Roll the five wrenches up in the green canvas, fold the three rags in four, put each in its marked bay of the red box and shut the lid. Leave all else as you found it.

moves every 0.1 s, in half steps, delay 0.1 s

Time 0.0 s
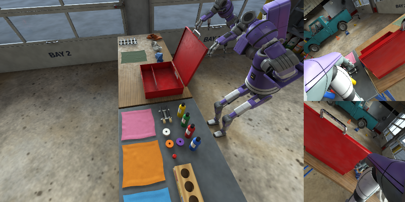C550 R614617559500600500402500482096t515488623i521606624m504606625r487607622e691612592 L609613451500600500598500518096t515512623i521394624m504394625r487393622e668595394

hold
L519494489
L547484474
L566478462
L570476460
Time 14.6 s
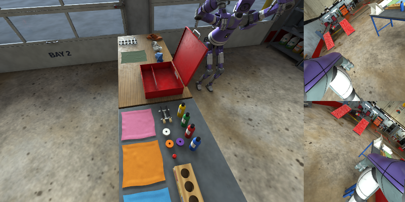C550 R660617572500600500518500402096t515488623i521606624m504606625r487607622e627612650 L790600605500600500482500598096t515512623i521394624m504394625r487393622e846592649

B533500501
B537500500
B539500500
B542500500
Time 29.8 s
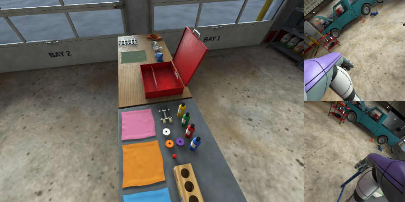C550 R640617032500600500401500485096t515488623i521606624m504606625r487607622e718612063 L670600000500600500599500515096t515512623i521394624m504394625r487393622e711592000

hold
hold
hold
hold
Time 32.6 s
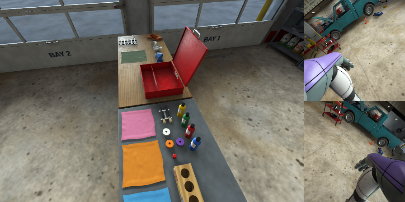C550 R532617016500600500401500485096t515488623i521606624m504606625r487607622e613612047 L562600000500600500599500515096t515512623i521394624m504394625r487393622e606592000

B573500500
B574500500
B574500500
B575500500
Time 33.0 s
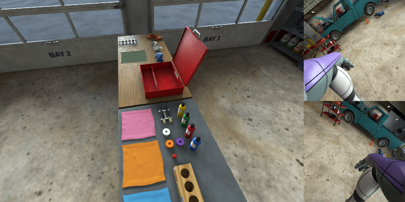C550 R499617011500600500401500485096t515488623i521606624m504606625r487607622e581612042 L529600000500600500599500515096t515512623i521394624m504394625r487393622e574592000

B573500500
B574500499
B573500499
B572500500
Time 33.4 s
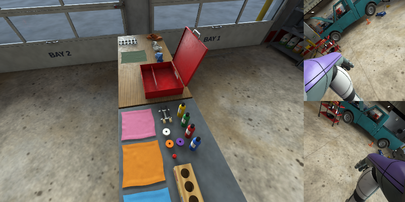C550 R471617006500600500401500485096t515488623i521606624m504606625r487607622e549612037 L500600000500600500599500515096t515512623i521394624m504394625r487393622e541592000

B570500500
B568500500
B567500500
B567500500
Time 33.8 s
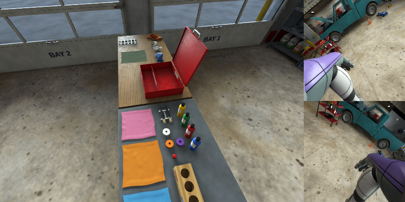C550 R439617002500600500401500485096t515488623i521606624m504606625r487607622e518612032 L469600000500600500599500515096t515512623i521394624m504394625r487393622e510592000

B562500500
B561500500
B558500500
B557500500
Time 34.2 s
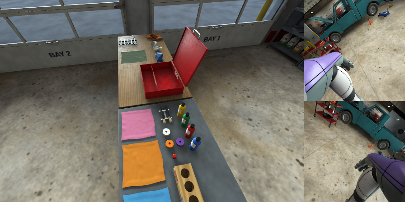C550 R408617000500600500401500485096t515488623i521606624m504606625r487607622e490612028 L438600000500600500599500515096t515512623i521394624m504394625r487393622e482592000

B553500500
B549500500
B546500500
B543500500
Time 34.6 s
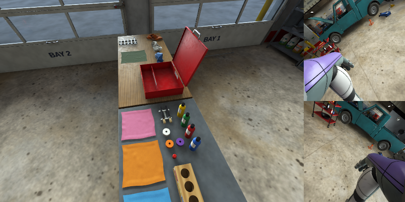C550 R385617000500600500401500485096t515488623i521606624m504606625r487607622e466612024 L415600000500600500599500515096t515512623i521394624m504394625r487393622e459592000

B540500500
B536500500
B532500500
B528500499
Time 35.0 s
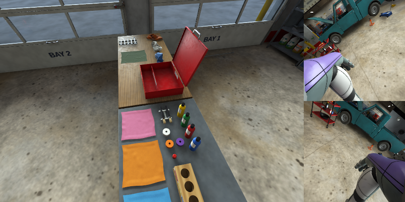C550 R368617000500600500401500485096t515488623i521606624m504606625r487607622e448612022 L398600000500600500599500515096t515512623i521394624m504394625r487393622e441592000

B524500499
B520500500
B516500501
B512500500
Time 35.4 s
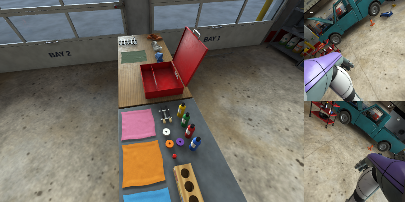C550 R358617000500600500401500485096t515488623i521606624m504606625r487607622e438612020 L388600000500600500599500515096t515512623i521394624m504394625r487393622e430592000

B507500500
B503500500
B503500497
B507500492
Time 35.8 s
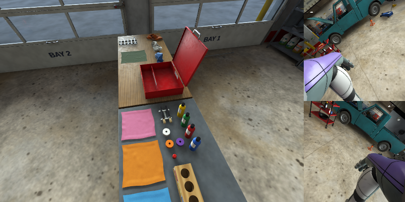C550 R356617000500600500401500485096t515488623i521606624m504606625r487607622e434612020 L386600000500600500599500515096t515512623i521394624m504394625r487393622e426592000

B512500485
B518499478
B524499472
B529499467
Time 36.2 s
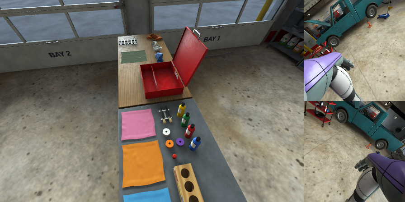C550 R355617000500600500400500490096t515488623i521606624m504606625r487607622e434612021 L378600000500600500600500510096t515512623i521394624m504394625r487393622e417592000

B533499461
B538499453
B543498448
B546497444
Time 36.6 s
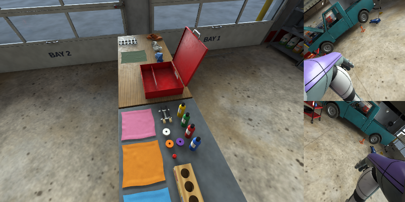C550 R352617007500600500400500503096t515488623i521606624m504606625r487607622e434612023 L358600000500600500600500497096t515512623i521394624m504394625r487393622e391592000

B551497438
B555497433
B558496429
B560496426
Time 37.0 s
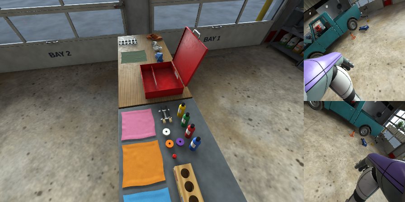C550 R352617027500600500403500523096t515488623i521606624m504606625r487607622e435612027 L332600000500600500597500477096t515512623i521394624m504394625r487393622e353592000

B562496424
B566495421
B566495421
B566495419
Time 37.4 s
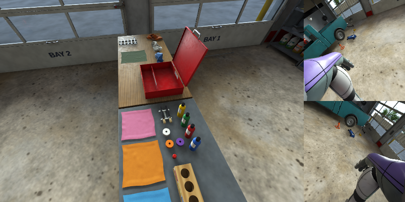C550 R356617049500600500409500542096t515488623i521606624m504606625r487607622e438612031 L309600000500600500591500458096t515512623i521394624m504394625r487393622e310592000

B567495418
B568495417
B567495419
B568495417
